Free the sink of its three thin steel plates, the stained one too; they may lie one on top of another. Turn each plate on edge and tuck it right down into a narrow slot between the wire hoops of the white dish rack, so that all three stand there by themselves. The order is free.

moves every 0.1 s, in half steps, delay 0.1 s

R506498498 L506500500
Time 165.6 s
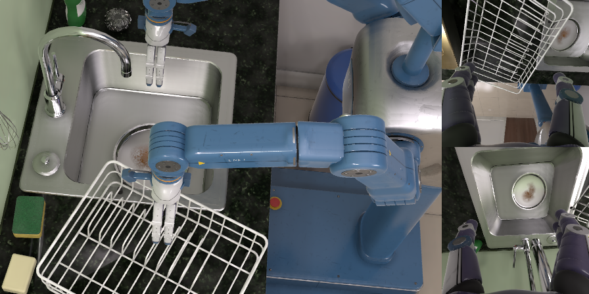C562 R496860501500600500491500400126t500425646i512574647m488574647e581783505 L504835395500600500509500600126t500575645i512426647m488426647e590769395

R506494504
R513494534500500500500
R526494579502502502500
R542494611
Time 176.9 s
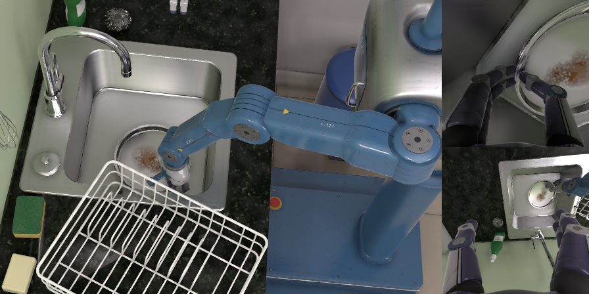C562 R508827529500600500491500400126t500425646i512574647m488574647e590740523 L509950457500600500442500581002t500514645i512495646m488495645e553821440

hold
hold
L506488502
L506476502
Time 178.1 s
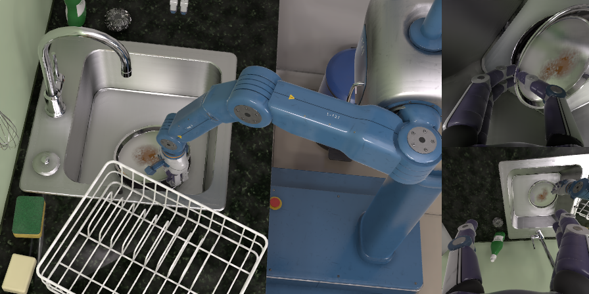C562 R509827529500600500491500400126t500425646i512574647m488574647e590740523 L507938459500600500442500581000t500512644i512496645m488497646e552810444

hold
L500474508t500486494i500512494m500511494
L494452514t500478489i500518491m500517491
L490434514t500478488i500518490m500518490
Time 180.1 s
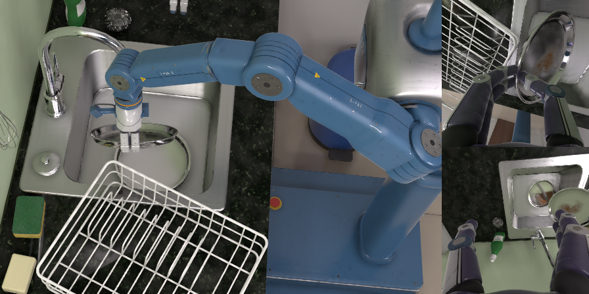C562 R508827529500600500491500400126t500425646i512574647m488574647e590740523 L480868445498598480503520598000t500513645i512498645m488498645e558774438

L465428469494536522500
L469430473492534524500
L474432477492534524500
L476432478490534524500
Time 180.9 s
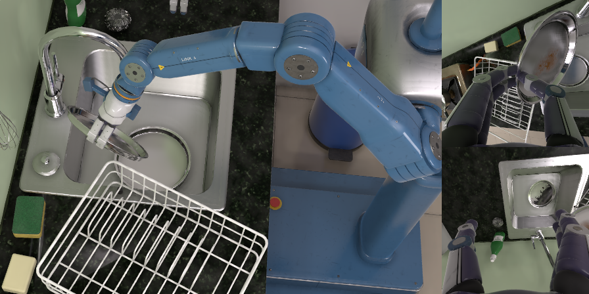C562 R508827529500600500491500400126t500425646i512574647m488574647e590740523 L466842434457588479538539584000t500513645i512498645m488498645e570754435

L488448480490534522500
L490456480490534522500
L490464478488536520500
L492472476488536518500
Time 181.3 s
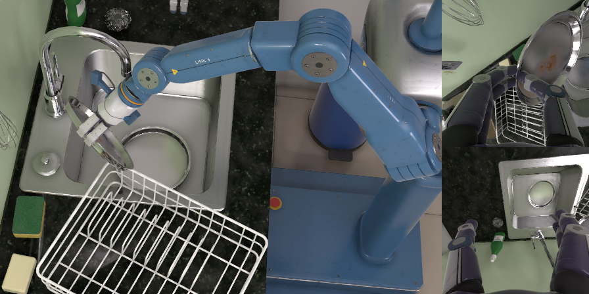C562 R508827529500600500491500400126t500425646i512574647m488574647e590740523 L462833430439578485551552569000t500512645i512498645m488498645e575748431

L495478474488536518500
L499482474488536516500
L501488474488536516500
L507494474490536516500
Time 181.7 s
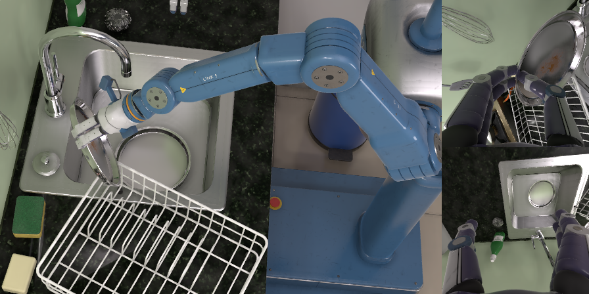C562 R508827529500600500491500400126t500425646i512574647m488574647e590740523 L460829426428570497560564549000t500512644i512498645m488498645e576744422

L513500474490536516500
L516502476488536518500
L516504476488534520500
L520508478488534520500
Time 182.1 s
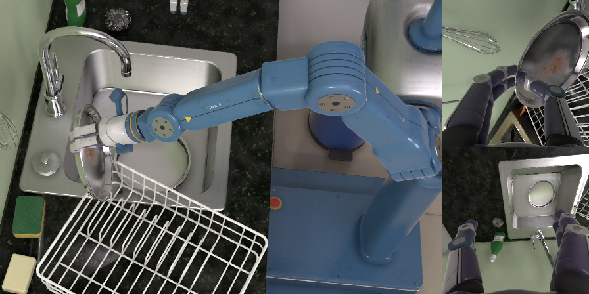C562 R508827529500600500491500400126t500425646i512574647m488574647e590740523 L459827421421561511561574528000t500512644i512498645m488498645e577743409

L520508482486534522500
L520508484484534522500
L522510482484532522500
L524512484486532524500
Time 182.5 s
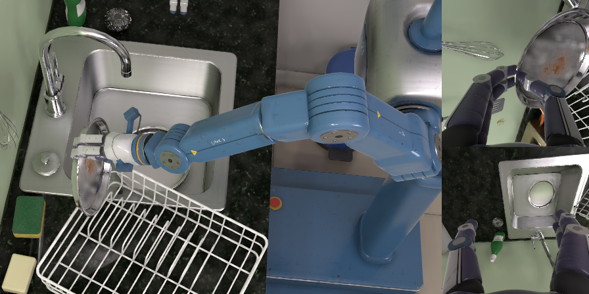C562 R508827529500600500491500400126t500425646i512574647m488574647e590740523 L461828418417550525553585506000t500512644i512498645m488498645e577746395

L524518486486530524500
L524524488486528522500
L522528490488524520500
L520532494492518518500
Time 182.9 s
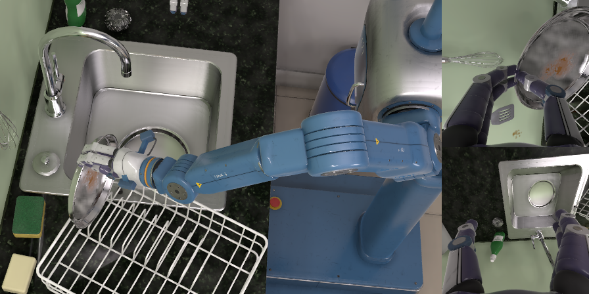C562 R508827528500600500491500400126t500425646i512574647m488574647e590740523 L464834415416538539537592487000t500511644i512497645m488498645e575752383

L518534496494514514500
L512522498
L508506498498502502500
hold
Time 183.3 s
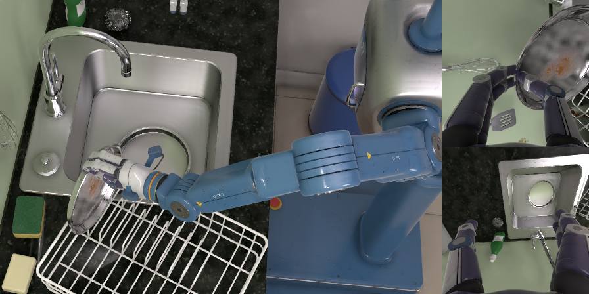C562 R508827528500600500491500400126t500425646i512574647m488574647e590740523 L465838415417535542532593484000t500511644i512497645m488498645e573756380

hold
hold
Lt500478488i500517491m500517491
L506496496
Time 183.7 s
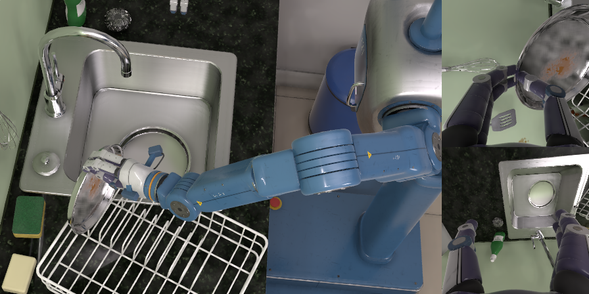C562 R508827529500600500491500400126t500425646i512574647m488574647e590740523 L466838416417536542532593484000t500511644i512497645m488498645e573756380

L508496496
hold
hold
hold
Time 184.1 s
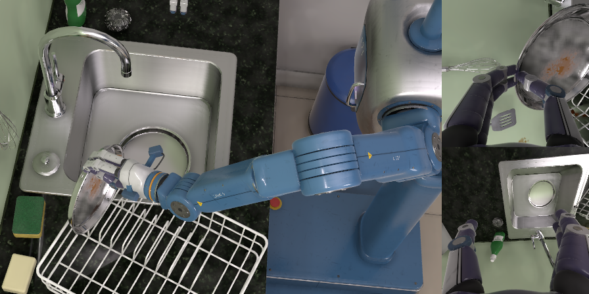C562 R508827529500600500491500400126t500425646i512574647m488574647e590740523 L466838415417536542532593484000t500511644i512497645m488498645e573756380

L510508498500504500500
L512518498500508500500
L512526498
L512526494
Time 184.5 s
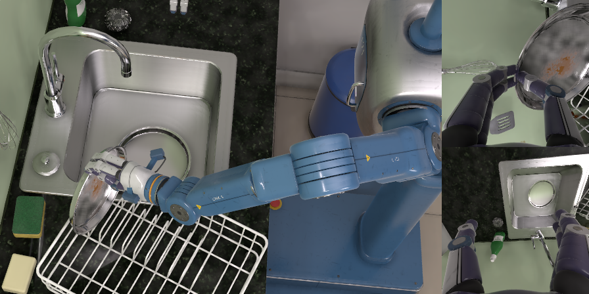C562 R508827529500600500491500400126t500425646i512574647m488574647e590740523 L467841416418536545531593483000t500511644i512497645m488498645e572758379

L520528490
L528528485
L532528483
L532532481
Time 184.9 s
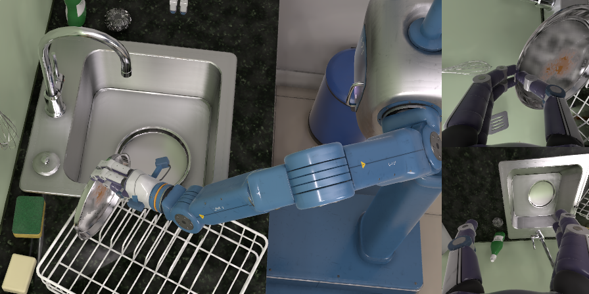C562 R508827529500600500491500400126t500425646i512574647m488574647e590740523 L471849414418535546531594483000t500511644i512497645m488498645e571761375

L524534486
L516536492
L510532496498500500500
L508524498
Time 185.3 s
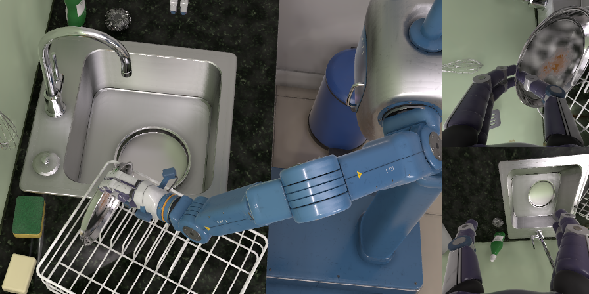C562 R508827529500600500491500400126t500425646i512574647m488574647e590740523 L473856412418535546531594483000t500512644i512497645m488498645e569766373

L506518498
L506516498
L506510496
hold
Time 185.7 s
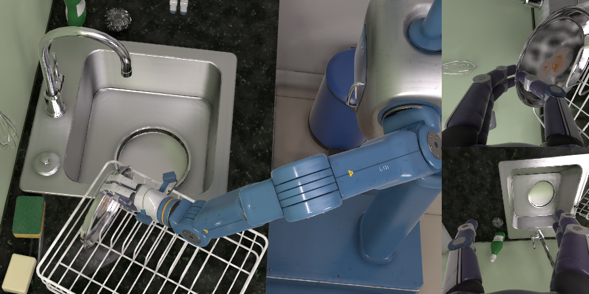C562 R508827529500600500491500400126t500425646i512574647m488574647e590740523 L473859413418535546531594482000t500512644i512497645m488498645e567768375

hold
hold
Lt500488495i500509496m500508496
Lt500499500i500501500m500501500
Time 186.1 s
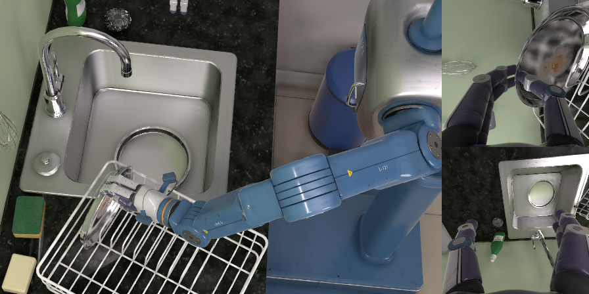C562 R508827529500600500491500400126t500425646i512574647m488574647e590740523 L473859413418535546531594482000t500512644i512497645m488498645e567768375

Lt500502500i500498500m500498500
Lt500504500i500496500m500496500
Lt500510500i500485500m500485500
Lt500524499i500473500m500473500
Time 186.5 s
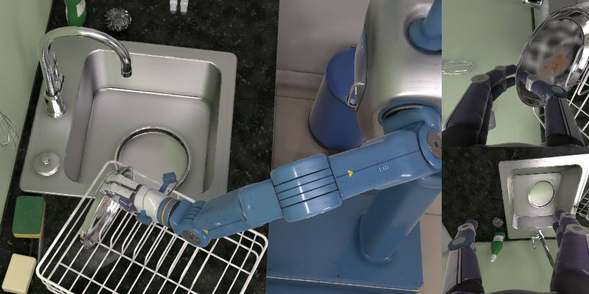C562 R509827529500600500491500400126t500425646i512574647m488574647e590740523 L473859413418536546531593482007t500517645i512493646m488493645e567768375

Lt500518500i500477501m500477501
Lt500509500m500484501
hold
hold
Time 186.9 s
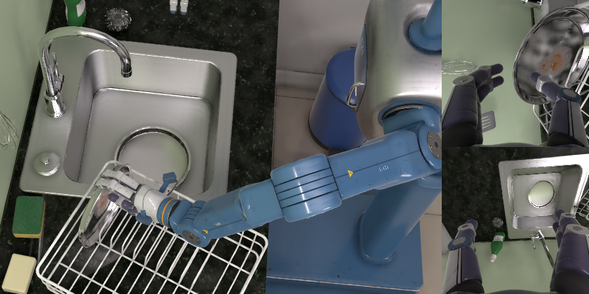C562 R509827529500600500491500400126t500425646i512574647m488574647e590740523 L473859413418536546531593482046t500533645i512470647m488470646e567768375

L514494490
L530488479498498500500i500499500m500499500
L537478473500496498500
L533470473502492492500
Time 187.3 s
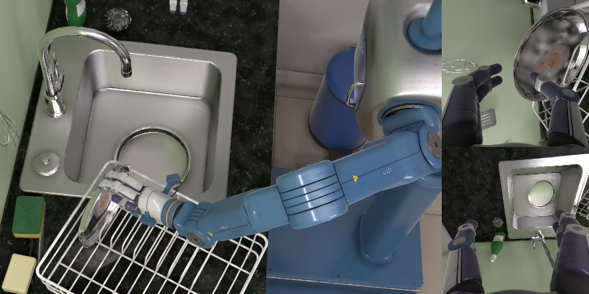C562 R508827529500600500491500400126t500425646i512574647m488574647e590740523 L477857410418536545531593483046t500532645i512470647m488470646e572767369

L522468480504488484500
L510472486506482476500
L504478494507478470500
L502484498509472466500
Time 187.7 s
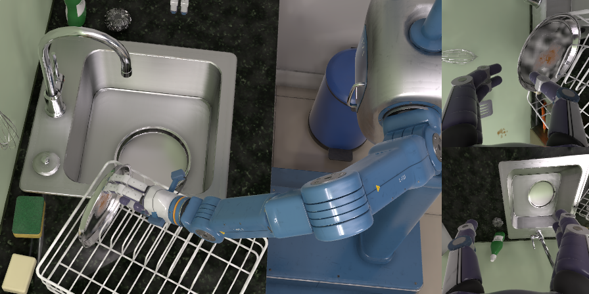C562 R509827528500600500491500400126t500425646i512574647m488574647e590740523 L479852407420547538547588491046t500532645i512469647m488469646e578761367

L504488500511470464500
L510492504511468466500
L518494506509468466500
L524498508509468466500
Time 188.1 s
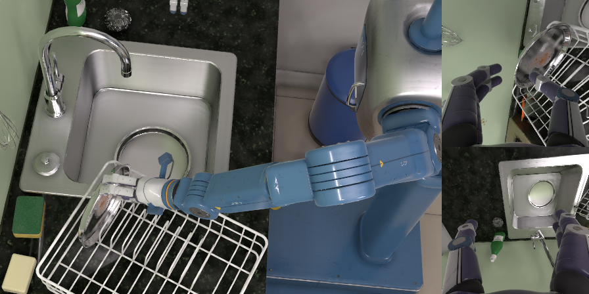C562 R509827528500600500491500400126t500425646i512574647m488574647e590740523 L479852408428564526568572511046t500532645i512469647m488469646e578752378

L532502507509464466500
L540506505507464466500
L542510507505462468500
L534508507501458472500
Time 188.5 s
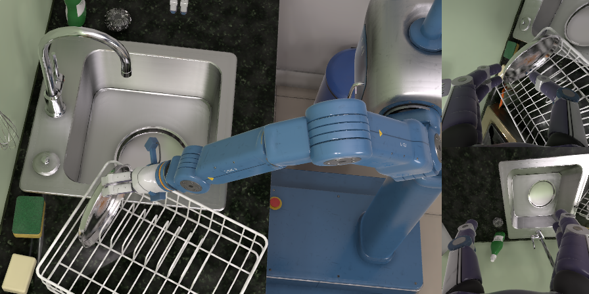C562 R508827529500600500491500400126t500425646i512574647m488574647e590740523 L480852411441579513578553534046t500532645i512469647m488469646e577746393

L534510511501456474500
L534508515504456476500
L530510523506456476500
L525514528506456476500
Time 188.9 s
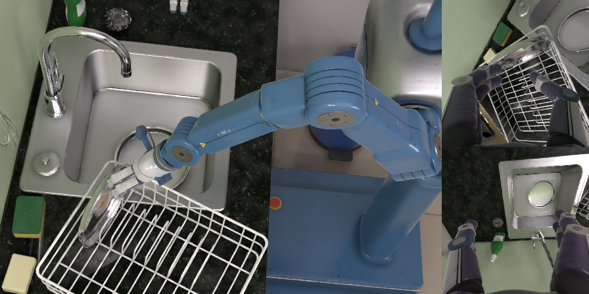C562 R509827529500600500491500400126t500425646i512574647m488574647e590740523 L486854415454589498572538558046t500532645i512469647m488469646e576744409

L523516532506458476500
L523518538506458476500
L521520544507458474500
L519524550510460476500
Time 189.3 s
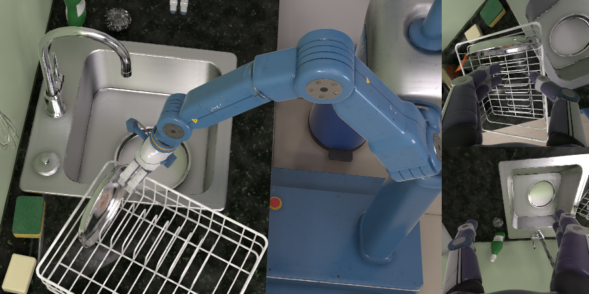C562 R508827529500600500491500400126t500425646i512574647m488574647e590740523 L490859423475596490554522581046t500532645i512469647m488469646e573748422

L519528556510458476500
L517534560510458478500
L513538564512458478500
L513544570512458478500
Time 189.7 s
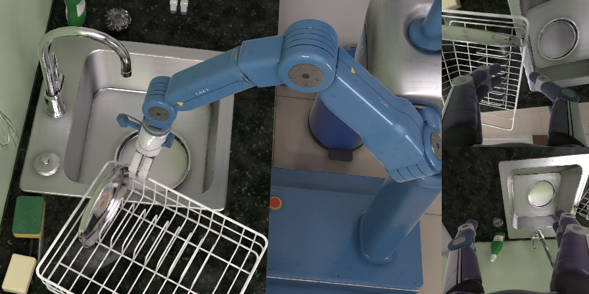C562 R509827529500600500491500400126t500425646i512574647m488574647e590740523 L493866434492599491533511594046t500532645i512469647m488469646e567756432

L511552568512458480500
L513562568510456482500
L515574568510454484500
L517586566508454486500
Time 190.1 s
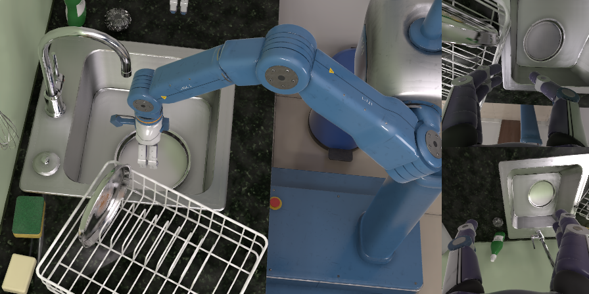C562 R508827529500600500491500400126t500425646i512574647m488574647e590740523 L495878448507600497502502600046t500532645i512469647m488469646e560770438

L521602558506454490500
L525614547502456496500
L531618537498456502500
L537622527496456506500
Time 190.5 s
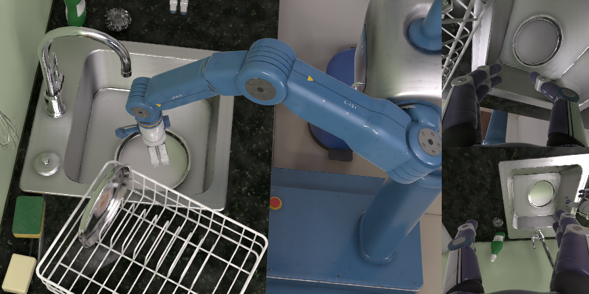C562 R508827529500600500491500400126t500425646i512574647m488574647e590740523 L499901459512599501470502595046t500532645i512469647m488469646e554787442

L542622517496456508500
L546620507494456510500
L548614501494456512500
L546600499496462514500
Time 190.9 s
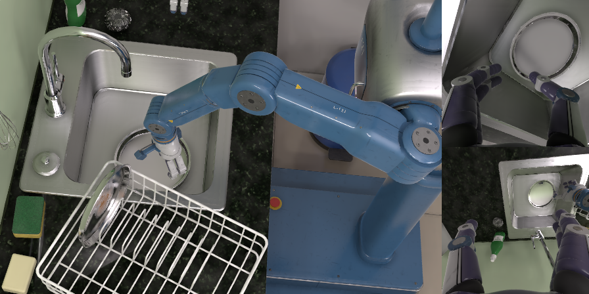C562 R508827529500600500491500400126t500425646i512574647m488574647e590740523 L508930461505600500438503579046t500532645i512469647m488469646e553802445

L540580499498470512500
L532558501500480508500
L522536504502488506500
L514514504
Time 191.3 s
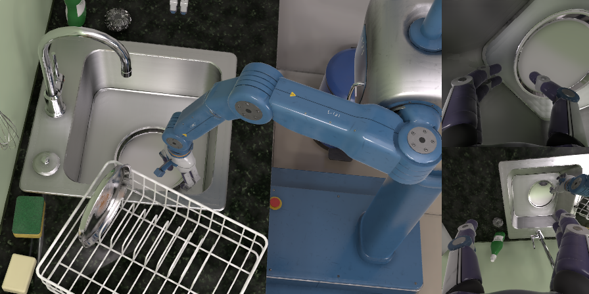C562 R509827529500600500491500400126t500425646i512574647m488574647e590740523 L512941461500600500428500570046t500532645i512469647m488469646e553810445

L506500502
hold
L506496500
L506504498t500496500i500505500m500505500
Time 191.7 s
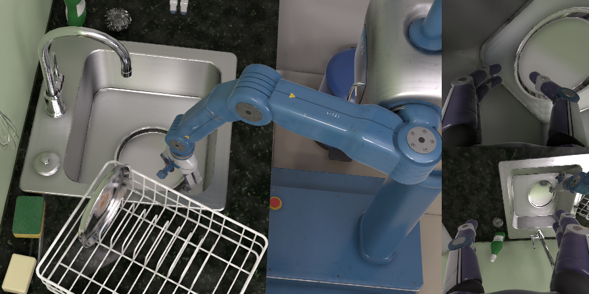C562 R509827529500600500491500400126t500425646i512574647m488574647e590740523 L512941461500600500429500570046t500532645i512469647m488469646e553811445

L508520494500500500500
L508530492t500496500i500505500
L508530492t500496500i500505500m500505500
L506528496t500496500i500504500m500505500
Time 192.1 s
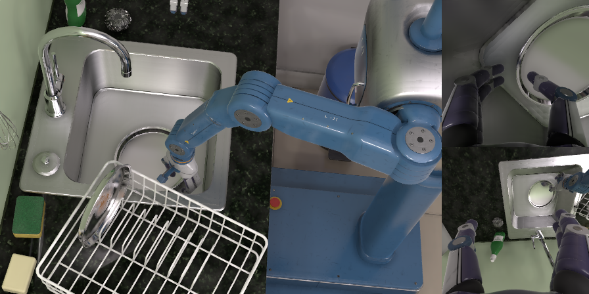C562 R508827529500600500491500400126t500425646i512574647m488574647e590740523 L513947459500600500428500570037t500528645i512475647m488474646e553816444

L506526498t500496500
L506518500t500498500m500501500
Lt500493499i500506499m500505499
Lt500498500i500502500m500501500
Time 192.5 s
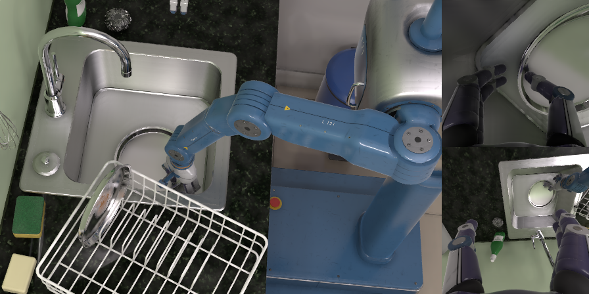C562 R508827529500600500491500400126t500425646i512574647m488574647e590740523 L513952459500600500429500570029t500524645i512478646m488478646e553821442

Lt500494499i500505499m500505499
Lt500502501i500498501m500498501
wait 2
L504498504
Li500499500
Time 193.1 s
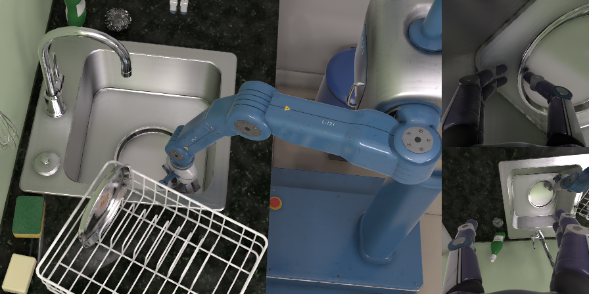C562 R508827529500600500491500400126t500425646i512574647m488574647e590740523 L513952459500600500428500570028t500523646i512479647m488478647e553821442

hold
hold
Lt500494500i500506500m500506500
hold
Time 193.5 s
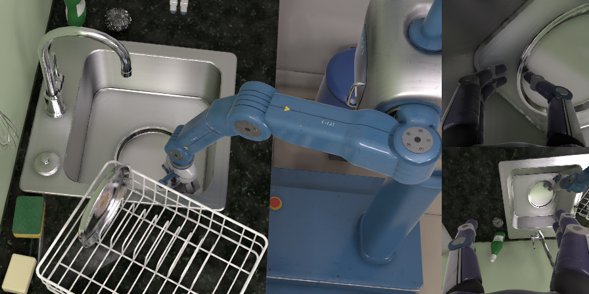C562 R508827529500600500491500400126t500425646i512574647m488574647e590740523 L513952459500600500428500570027t500522646i512479647m488479647e553822442

hold
Lt500494500i500506500m500506500
Lt500500499i500506500m500506500
Li500506500m500506500
